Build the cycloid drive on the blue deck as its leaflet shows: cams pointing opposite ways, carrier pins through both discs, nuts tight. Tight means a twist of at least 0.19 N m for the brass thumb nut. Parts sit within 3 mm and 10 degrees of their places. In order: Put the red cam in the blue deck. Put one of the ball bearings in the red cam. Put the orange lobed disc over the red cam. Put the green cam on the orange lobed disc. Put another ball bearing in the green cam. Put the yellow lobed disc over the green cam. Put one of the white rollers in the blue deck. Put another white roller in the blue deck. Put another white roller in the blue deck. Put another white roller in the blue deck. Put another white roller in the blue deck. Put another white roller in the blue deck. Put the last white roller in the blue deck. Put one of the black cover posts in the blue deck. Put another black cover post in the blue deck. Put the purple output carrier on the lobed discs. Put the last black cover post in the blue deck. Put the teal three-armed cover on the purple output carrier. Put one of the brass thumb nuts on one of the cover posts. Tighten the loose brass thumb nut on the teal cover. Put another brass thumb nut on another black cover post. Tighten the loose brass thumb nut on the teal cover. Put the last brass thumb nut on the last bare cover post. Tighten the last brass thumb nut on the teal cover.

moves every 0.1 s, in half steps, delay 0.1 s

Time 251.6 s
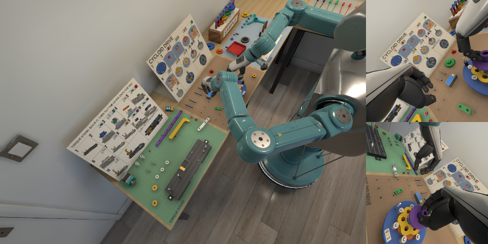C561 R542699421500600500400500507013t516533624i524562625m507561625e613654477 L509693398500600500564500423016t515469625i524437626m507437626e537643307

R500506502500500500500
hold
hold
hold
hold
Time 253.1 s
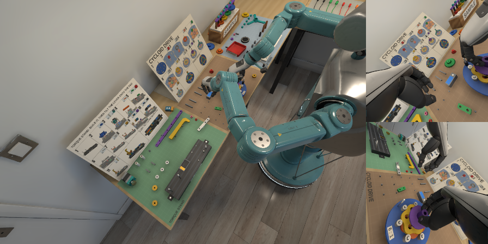C561 R543702421500600500400500504013t516533624i524562625m507561625e614656478 L509693398500600500564500423016t515469625i524437626m507437626e537643307

R500502500
R500504500
R500504500
R500504500
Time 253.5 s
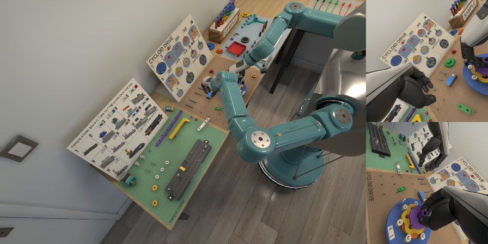C561 R543703421500600500400500504013t516533624i524562625m507561625e614656478 L509693398500600500564500423016t515469625i524437626m507437626e537643307

R500506502
R502508502
R502508502
R500508500
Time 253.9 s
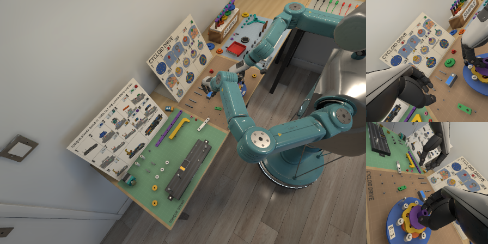C561 R543705422500600500400500504013t516533624i524562625m507561625e614657479 L509693398500600500564500423016t515469625i524437626m507437626e537643307

R500508500
R500506500
hold
hold
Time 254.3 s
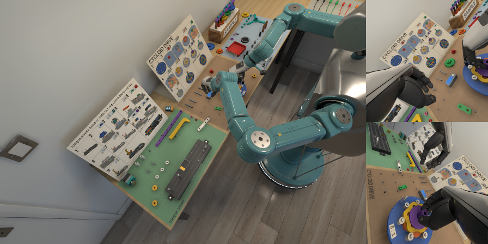C561 R543706422500600500400500504013t516533624i524562625m507561625e614658479 L509693398500600500564500423016t515469625i524437626m507437626e537643307

hold
R500500500t500505499i500498500m500497499
Rt499500500i500499500m500499500
Rt500499500i500501500m500501500
Rt500499500i500502500m500502500
Rt500498500i500503500m500503500
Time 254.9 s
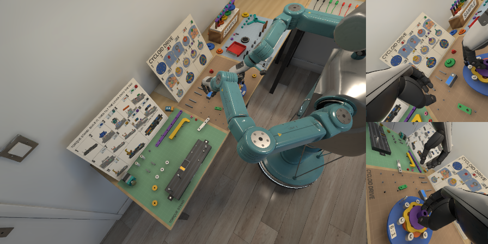C561 R543706422500600500400500504016t515531624i524562625m507562625e614658479 L509693398500600500564500423016t515469625i524437626m507437626e537643307

Rt500498500i500503500m500503500
Rt500496500i500503500m500504500
hold
hold
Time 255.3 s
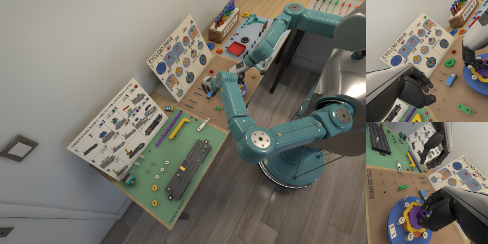C561 R543706422500600500400500504022t515528624i524566625m507566625e614658479 L509693398500600500564500423016t515469625i524437626m507437626e537643307

hold
Rt500499500
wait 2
L495500493
L487500482
L476500463
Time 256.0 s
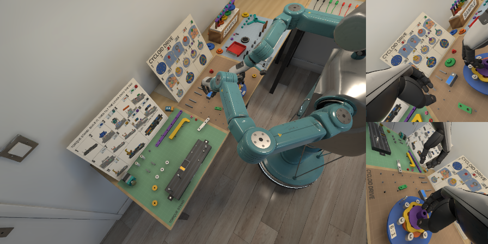C561 R543706422500600500400500504025t515527624i524567625m507567625e614658479 L508693397500600500564500423016t515469625i524437626m507437626e538643306

R500498500 L466500448498502500500
R500488500 L461502441
R502478502500498500500 L461502443
R516468516500492498500 L472500458
